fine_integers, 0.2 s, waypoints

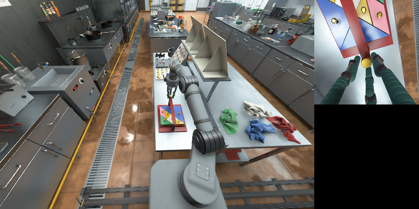R 704 24 972, 0 0 -100, -43 90 0, 34. Base. Camera 18 167 1635, 66 -2 -75, -3 -100 0
70395,2409,97223,-6975,30597,-5,3416,0,0,0

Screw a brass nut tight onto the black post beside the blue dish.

70373,2393,97250,-14418,27874,15,3420,8,3,1
